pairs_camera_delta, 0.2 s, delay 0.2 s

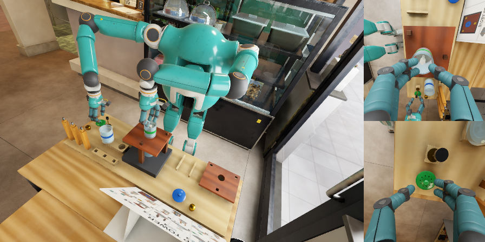R -465 -25 952, -15 73 67, -19 64 -75, 38, tips 0 -28 146, 12 27 147, -12 27 147. L -136 2 707, -11 72 69, -44 59 -68, 18, tips 0 17 146, 12 -20 146, -12 -17 147. Base. Camera 751, 15 -73 -67

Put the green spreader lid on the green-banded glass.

R: position x=-1 y=+3 z=+3 grip=-10 thumb thumb_x=+0 thumb_y=+6 thumb_z=+0 index index_x=+0 index_y=-5 index_z=+0 middle middle_x=+0 middle_y=-5 middle_z=+0 | L: position x=+0 y=+0 z=+0 grip=-4 thumb thumb_x=+0 thumb_y=-1 thumb_z=+0 index index_x=+0 index_y=+5 index_z=+0 middle middle_x=+0 middle_y=+2 middle_z=+0 | base forward=+0 left=+0 turn_left=+0.0
